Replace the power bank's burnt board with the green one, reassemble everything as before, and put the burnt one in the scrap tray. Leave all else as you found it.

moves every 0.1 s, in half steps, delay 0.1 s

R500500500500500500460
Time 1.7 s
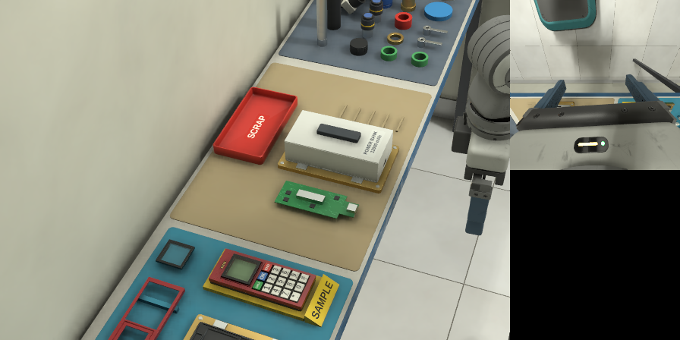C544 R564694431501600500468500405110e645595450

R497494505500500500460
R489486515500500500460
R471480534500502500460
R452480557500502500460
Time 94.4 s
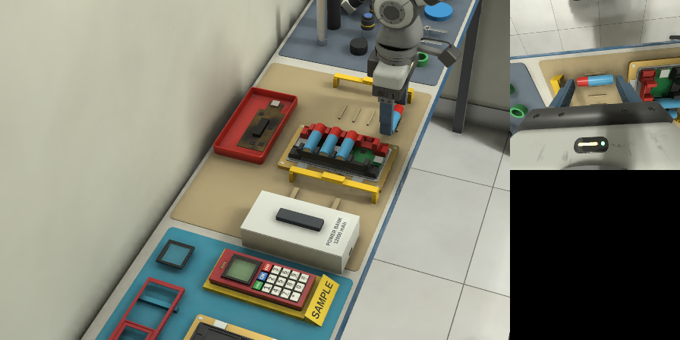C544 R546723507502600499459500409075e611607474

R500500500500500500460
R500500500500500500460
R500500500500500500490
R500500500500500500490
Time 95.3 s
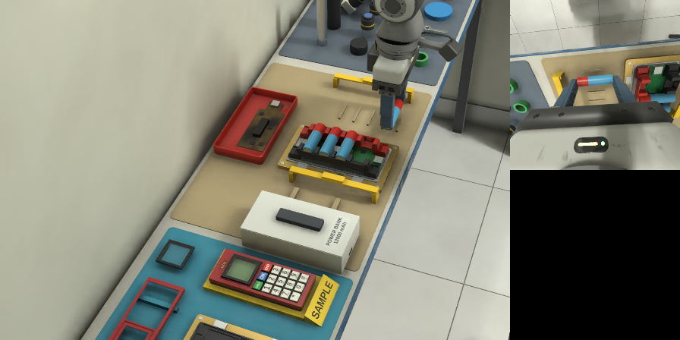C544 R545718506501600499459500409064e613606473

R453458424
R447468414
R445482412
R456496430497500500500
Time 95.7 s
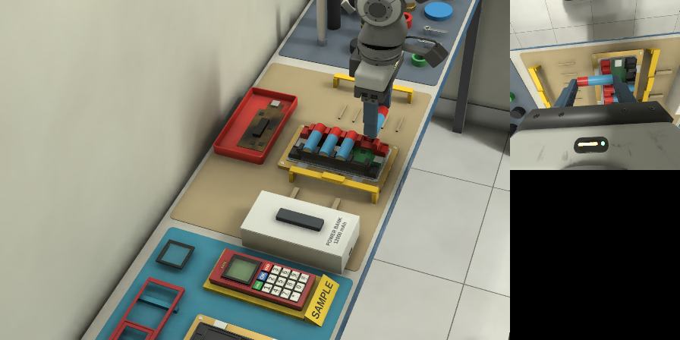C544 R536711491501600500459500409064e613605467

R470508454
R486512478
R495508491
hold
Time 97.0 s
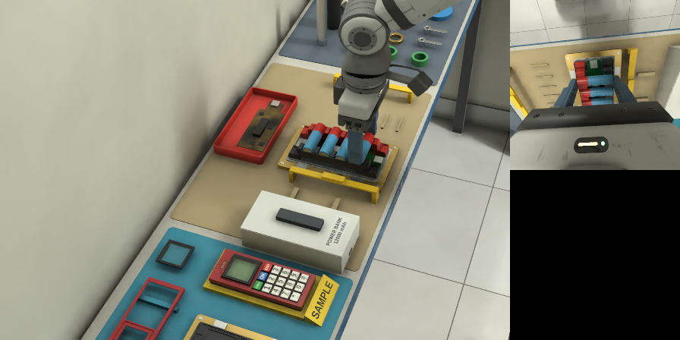C544 R531716482501600499459499409064e607608464

hold
hold
R500502500500500500511
hold
hold
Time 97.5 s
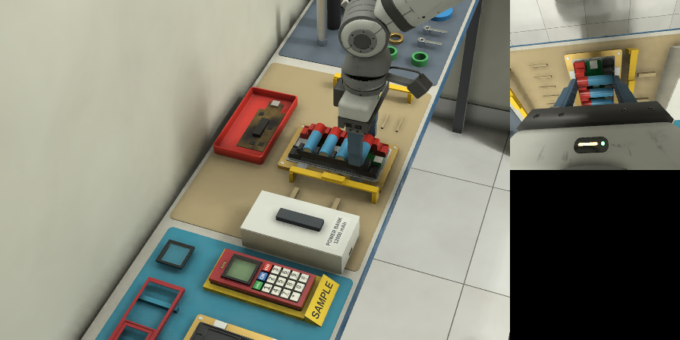C544 R531717482501600499459499409064e606608464

hold
R500496500
R500490500
R500486500
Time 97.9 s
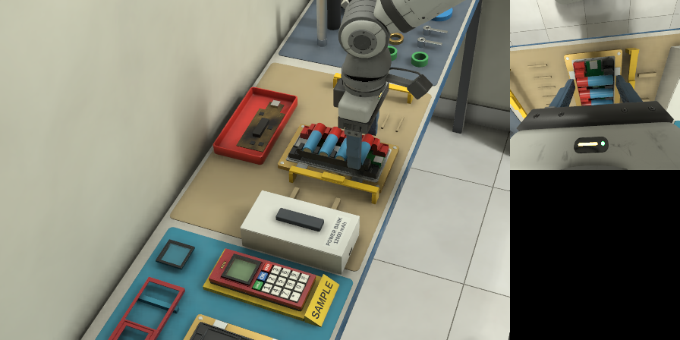C544 R531717482501600499459499409075e606608464

R500484500
R500488500
hold
hold
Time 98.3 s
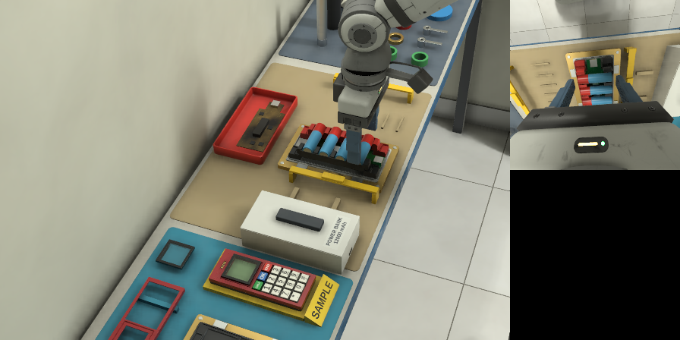C544 R531714482501600499459499409075e607607464

hold
R499494499500500500460
R495490494500500500460
R483488481500500500460
R469492469500500500460
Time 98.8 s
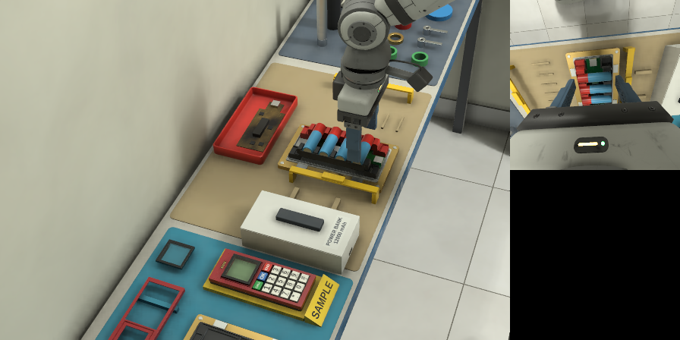C544 R530713482501600499459499409068e607607463

R457498455500500500467
R453506451
R456514454
R465520464
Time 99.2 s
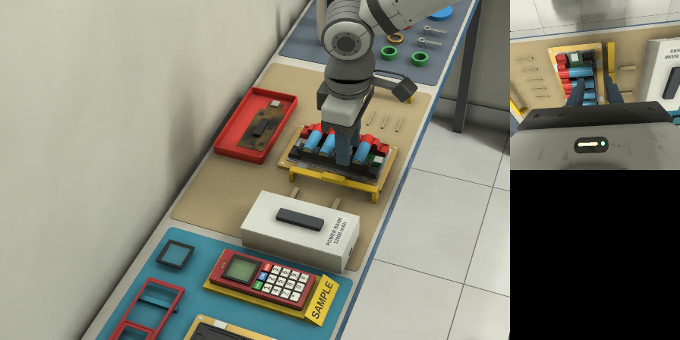C544 R523713474501600499459500409032e603610461

R478520479
R491518490
R497510497
hold
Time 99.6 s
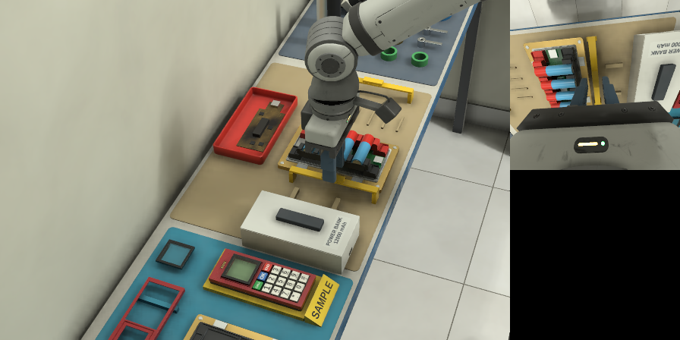C544 R518717469501600499459500409026e598613459

hold
R500508500
R500516500500498500500
R501516499
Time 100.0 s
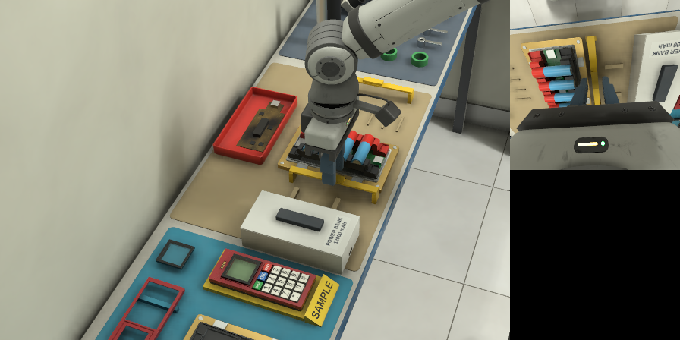C544 R518718469501600499459500409026e597613459

hold
hold
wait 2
R501500501500500500474
hold
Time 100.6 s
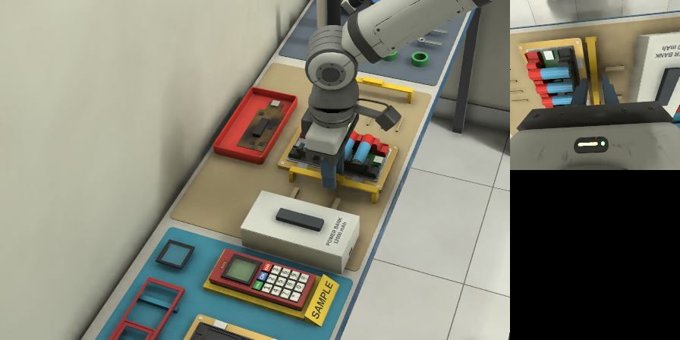C544 R518720469501600499460500408026e597614459

hold
R500498500
hold
hold
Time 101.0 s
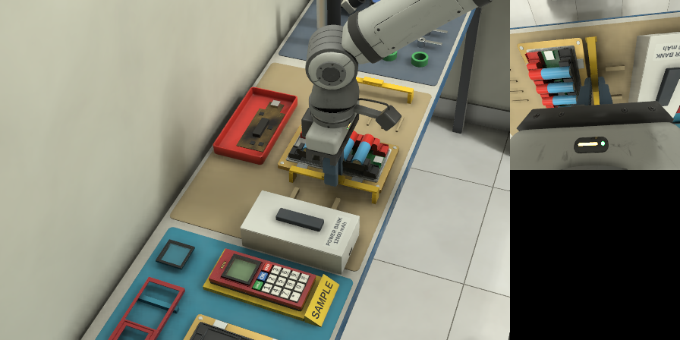C544 R518720469501600499460500408011e597614459

R500494500
R500482500
R500466506
R502454514
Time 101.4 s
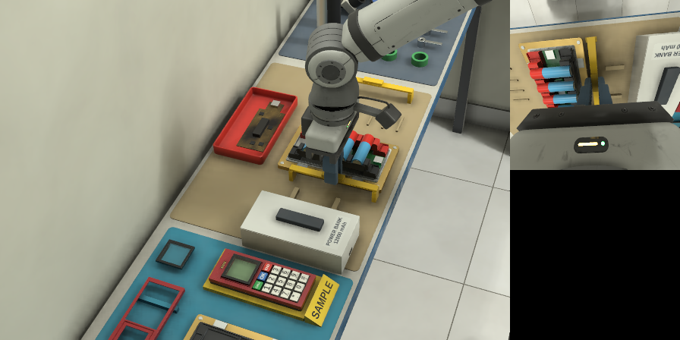C544 R518718469501600499460500408011e597613459

R503456533
R506470554
R505490557
R505510541
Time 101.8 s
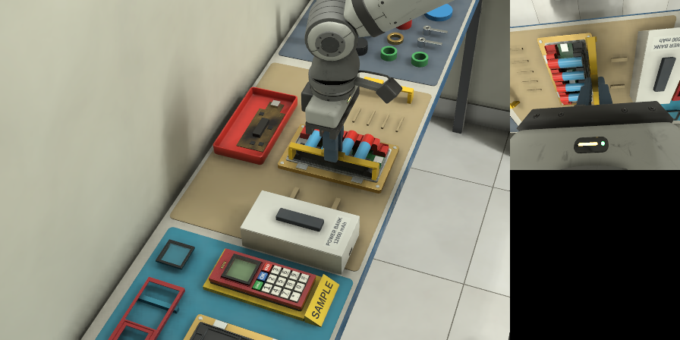C544 R518710475501600499460499408011e600611461

R500516518
R500510506
hold
hold
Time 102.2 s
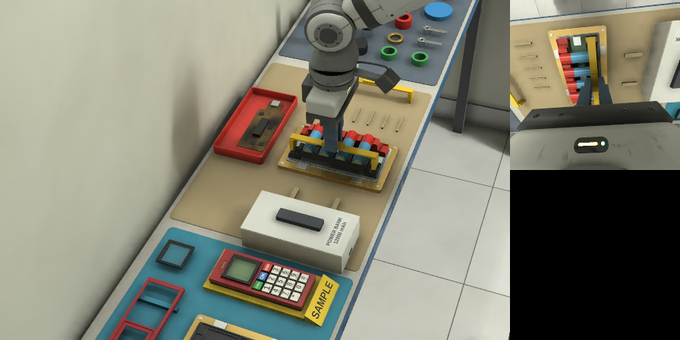C544 R519712480501600499460499408011e599612464

hold
R500506500
R500510500
R500514500500498500500
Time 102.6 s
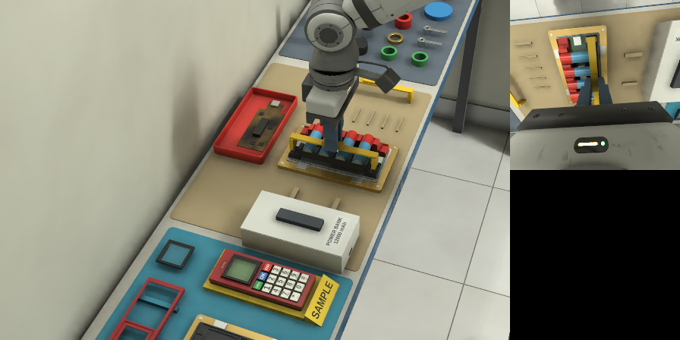C544 R519712480501600499460499408011e599612464

R500512500
hold
R501504499
hold
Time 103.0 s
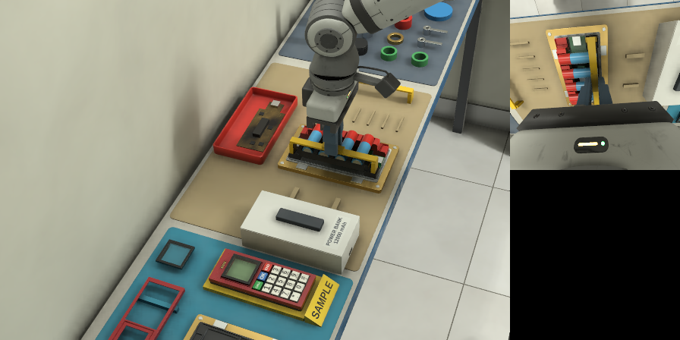C544 R519715481501600499461500408011e599613464

hold
R500512500
R500520500
R500528500
R500532500
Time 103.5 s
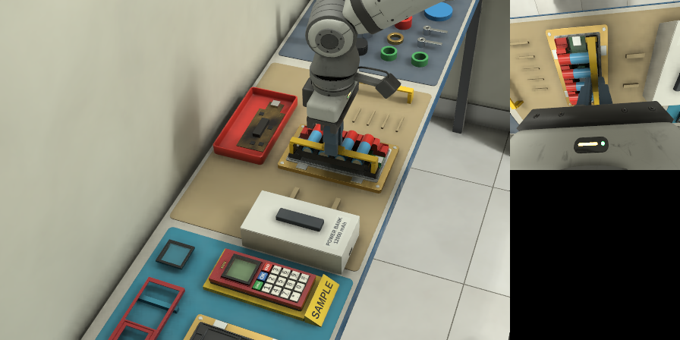C544 R519715480501600499461499408011e598613464

R500532500
hold
R501524501
R501514501
R501506501
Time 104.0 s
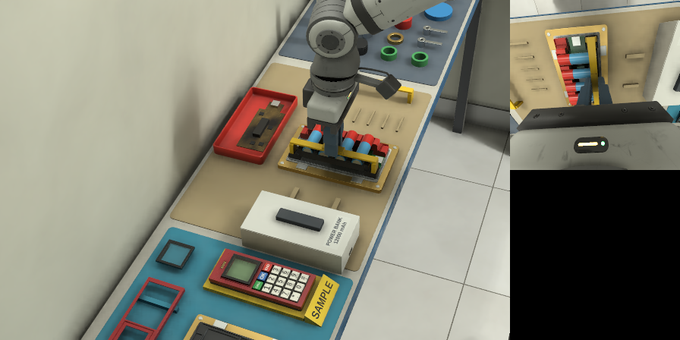C544 R519715480500600499461499408011e598613464

R501498501
R501496501
hold
hold
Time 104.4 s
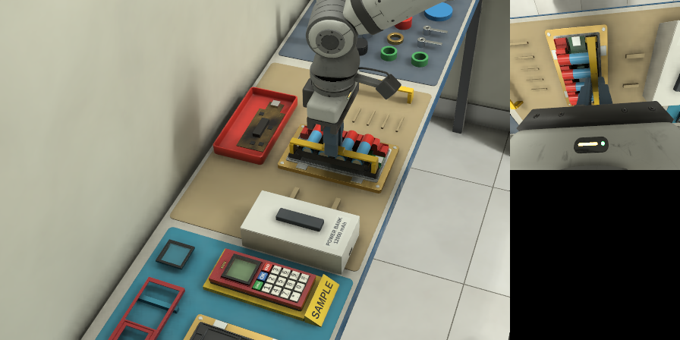C544 R519715480501600499461499408011e599613464

R501496501500500497515
hold
hold
hold
R500502500500500500500
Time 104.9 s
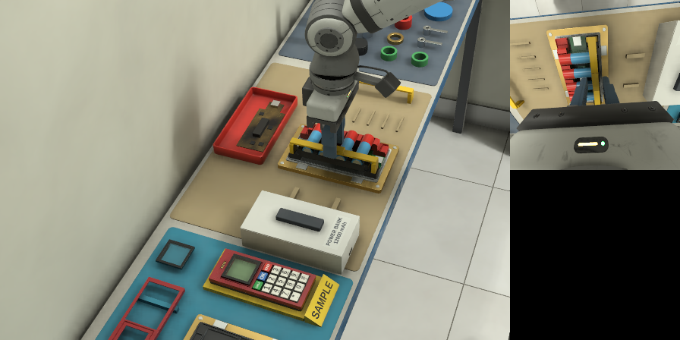C544 R519714481501600499461500408026e599613464

hold
R500494500
R501482501
R509474516
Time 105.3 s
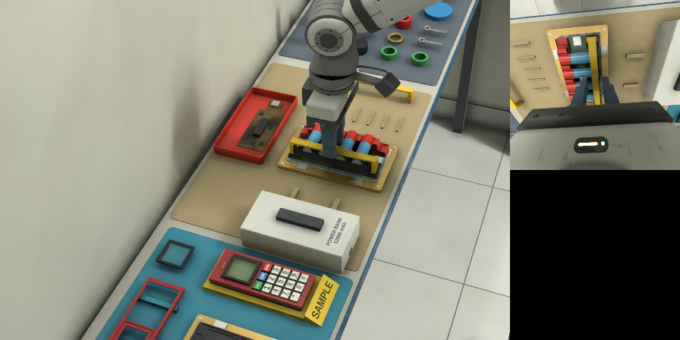C544 R519714481501600499461500408026e599613464

R519474542
R530482570
R539490588
R544500597
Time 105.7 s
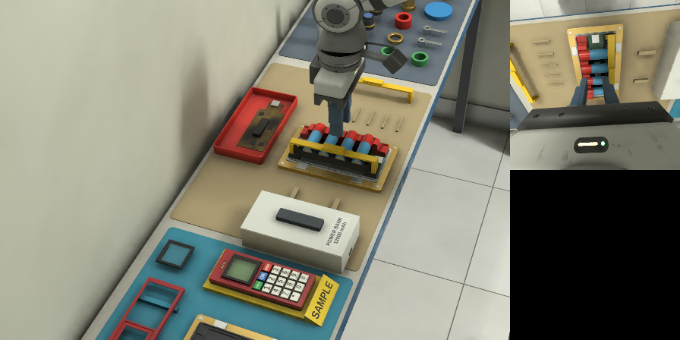C544 R523710490501600499461499408026e602611466

R546504602
R546510602
R546514602500502500500
R544520597
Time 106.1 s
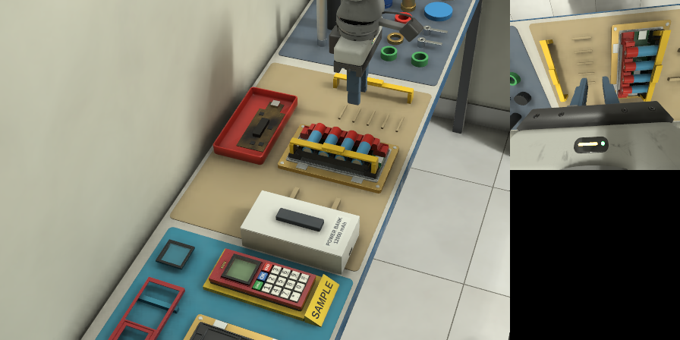C544 R532711510501600499461499408026e606610474

R542526591
R533528573
R520526546
R509518522
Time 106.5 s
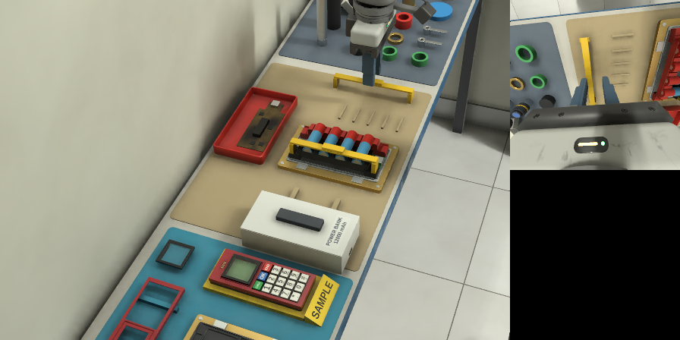C544 R539716527501600498460498408026e607612482

R504510507
hold
hold
hold
R499508499
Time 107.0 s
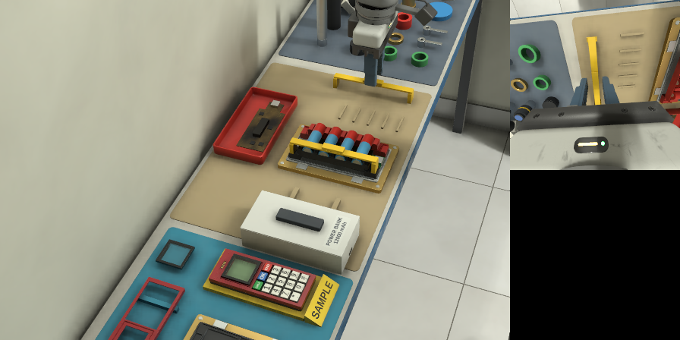C544 R540718529501600498460499408026e607613484

R499516499501500499500
R499516499
hold
hold
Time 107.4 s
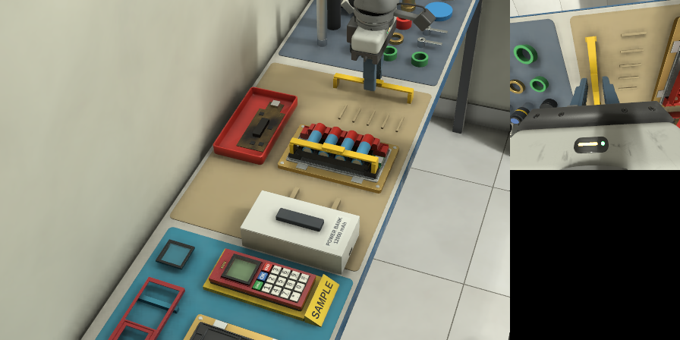C544 R540720528502600499460500408026e606614484

hold
R500500500500500500474
hold
hold
hold
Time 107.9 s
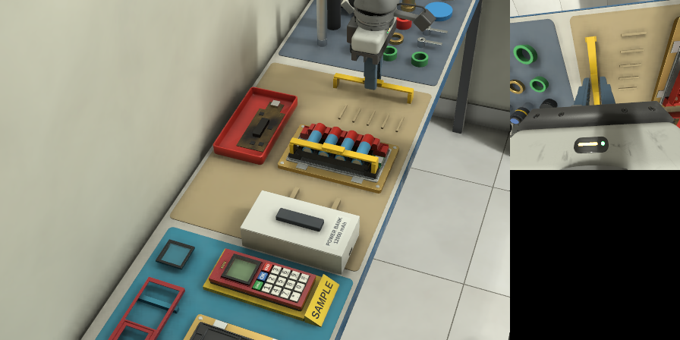C544 R540720528502600499460500408013e606614484

hold
hold
R500496500
R499488499
R497476494
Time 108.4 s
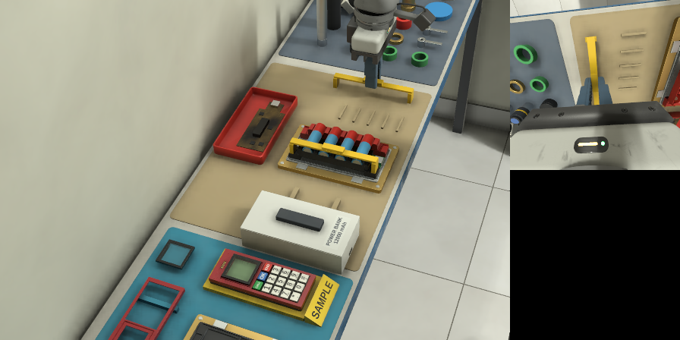C544 R540720528502600499460500408011e606614484

R487466474
R477460451
R467466425
R462472413
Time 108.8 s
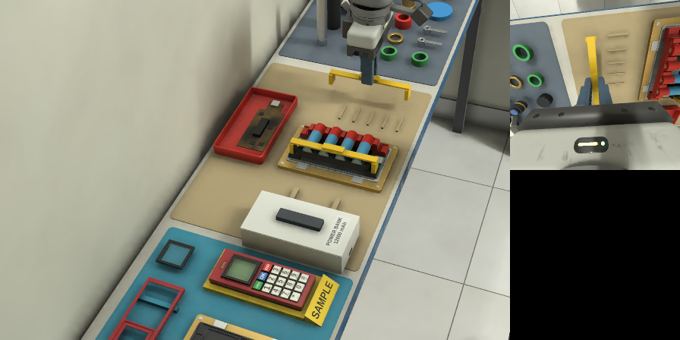C544 R537713522502600499460500408011e607612481

R458482406
R457490404
R461498409
R465504419
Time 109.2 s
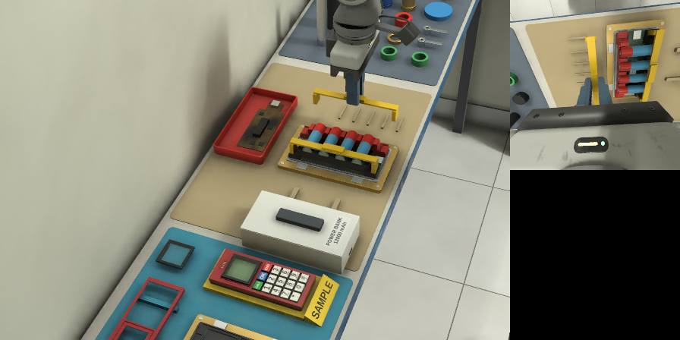C544 R528710503502600500460500408011e605610473

R475510442
R485514465
R495510486
hold
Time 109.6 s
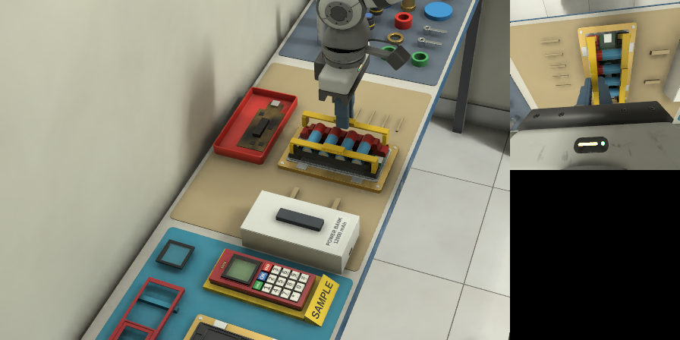C544 R524712493502600499460500408011e602611468

hold
R500500500
hold
R499502501
R499506501
R499512501
R500514500
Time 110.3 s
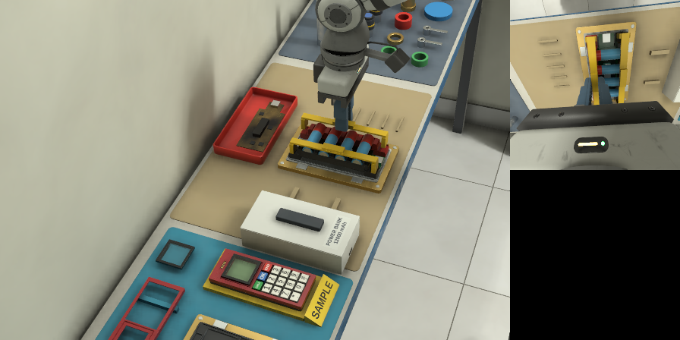C544 R524713493502600499460500408011e602611468

R500510500
hold
R500500500
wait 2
R500510500
R500520500
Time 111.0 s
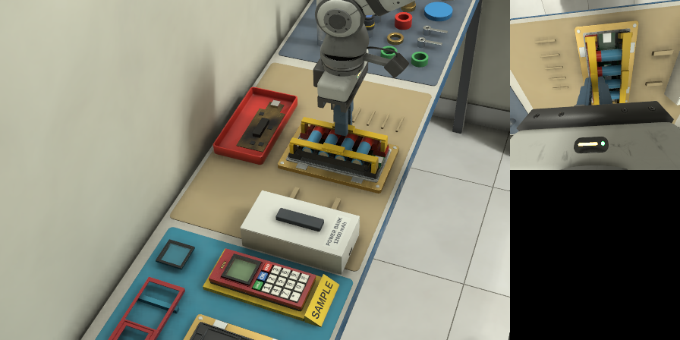C544 R524715493502600499460500408011e601612469

R500526500
R499532501
R499532501
hold
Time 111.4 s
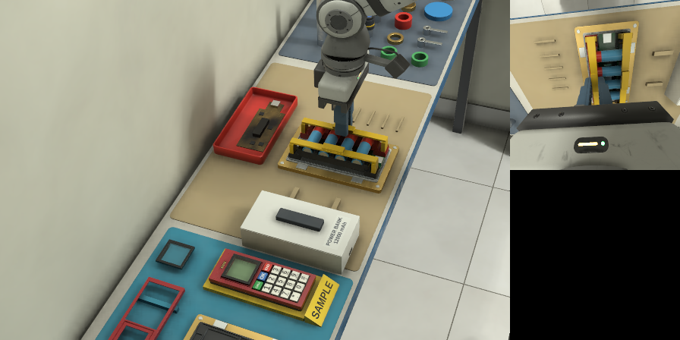C544 R524715493501600499460500408011e600612469

R497524500
R497514500
R499506501
R499498501
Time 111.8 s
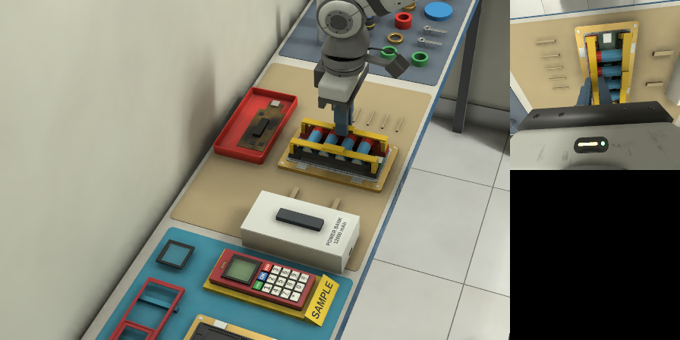C544 R524715493501600499460500408011e601612469

R499496501
hold
hold
R497496500500500500522
hold
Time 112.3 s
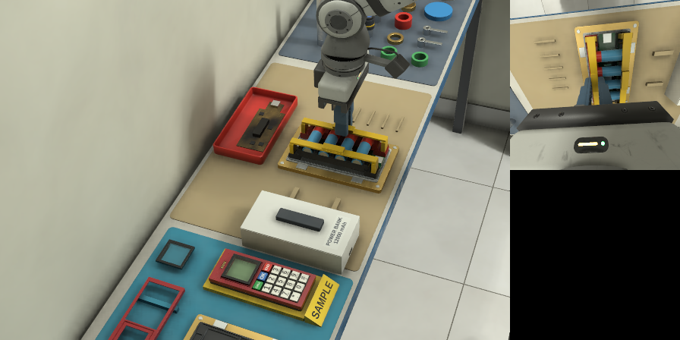C544 R524715493501600499460500408011e601612469

hold
hold
hold
hold
R500494497
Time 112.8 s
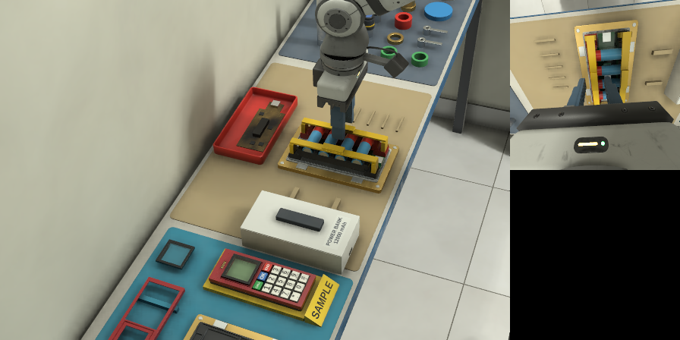C544 R523715493501600499460500408033e601612468

R499486493
R491476475
R480472451
R469476423
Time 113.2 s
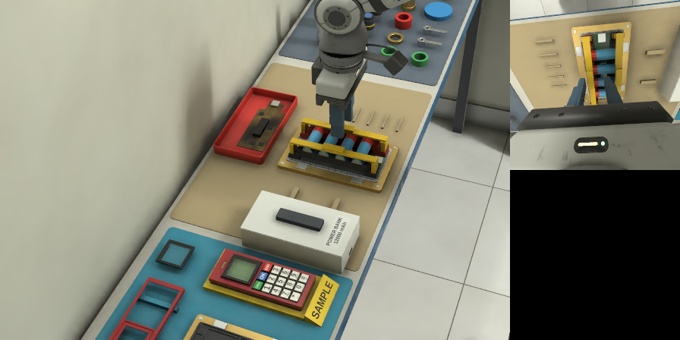C544 R522711489501600499460500408033e602611467

R462482407
R460488402
R460492402499500501500
R459496400
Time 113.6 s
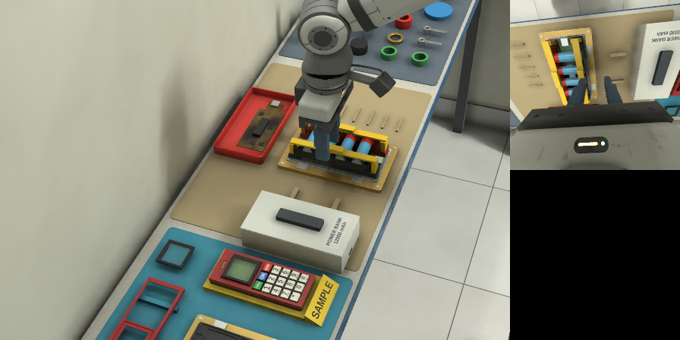C544 R515708471502600500460500408033e599612461

R459500400
R461508403
R464512409
R471518426
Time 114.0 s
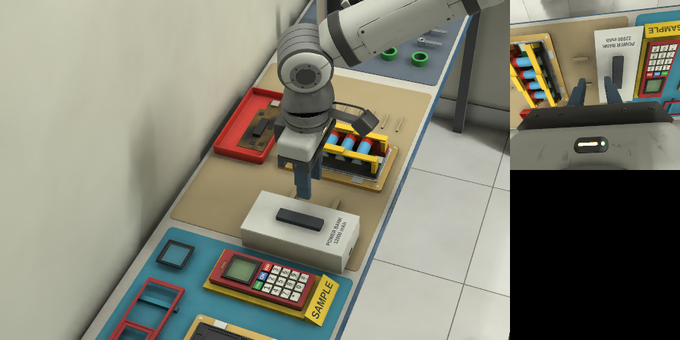C544 R507709452501600500460500408033e594615453

R480520454
R491516478
hold
hold
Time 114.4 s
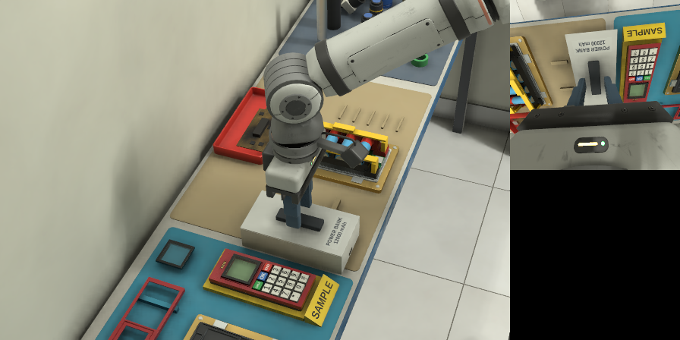C544 R503712443501600499460500408033e589619448

hold
hold
hold
R499508501
R500516503499500499500
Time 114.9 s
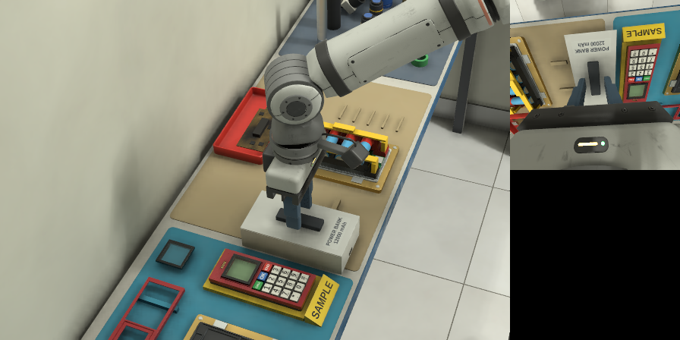C544 R504712443501600499460500408033e589619448

R501516501
R500508500
hold
hold
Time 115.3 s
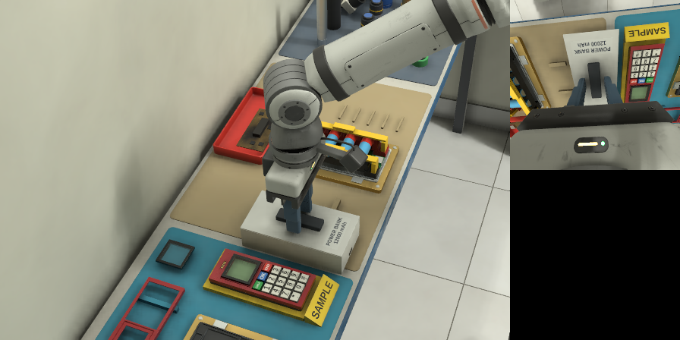C544 R504715443502600499460499408033e588620448

hold
hold
R500500500500500500467
hold
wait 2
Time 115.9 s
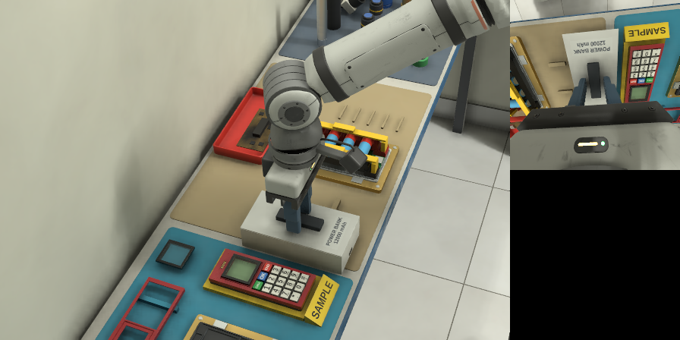C544 R503715443502600499460499408026e588620448

hold
hold
R501492501
R503478506
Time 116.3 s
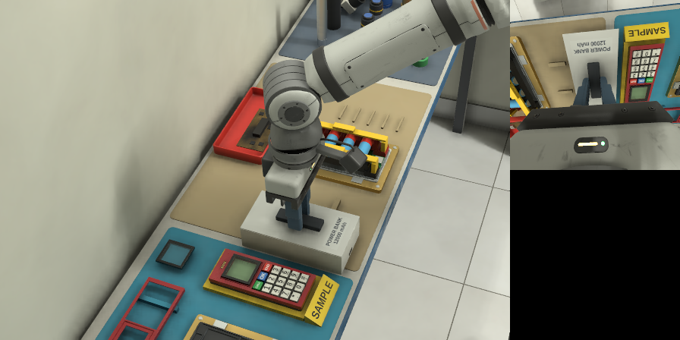C544 R503715443502600499460499408019e588620448

R510460523
R523448552
R534446583
R541452600
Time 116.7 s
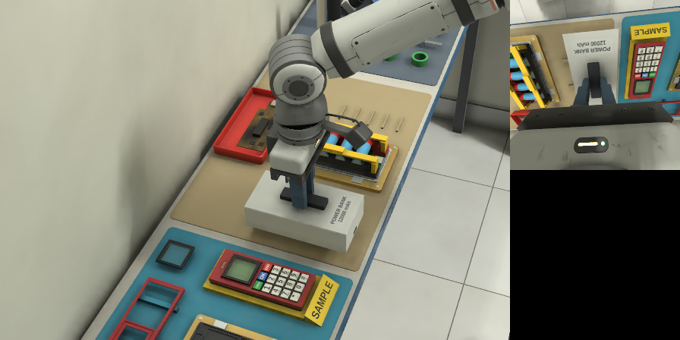C544 R506707450501600499460499408019e592617451

R544462606
R545470607
R545478607
R543488604
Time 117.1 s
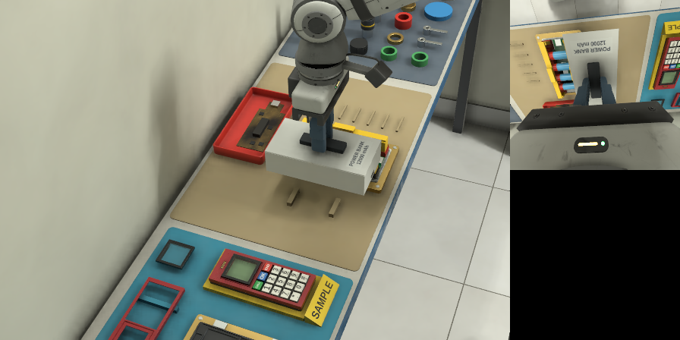C544 R515700471501600498460499408019e600611459

R534504585
R523526555
R511540528
R504544510
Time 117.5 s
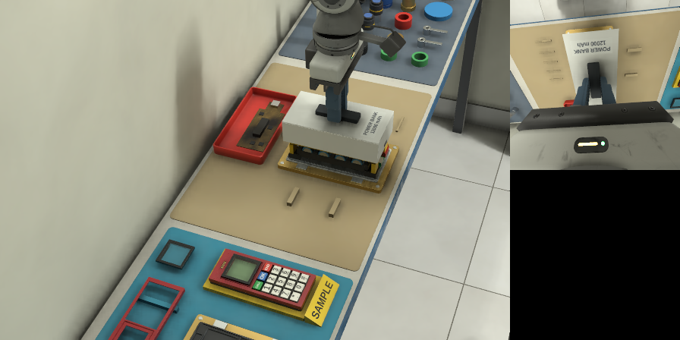C544 R521702486501600498460499408019e604609465

R500532503
R501516499
hold
hold
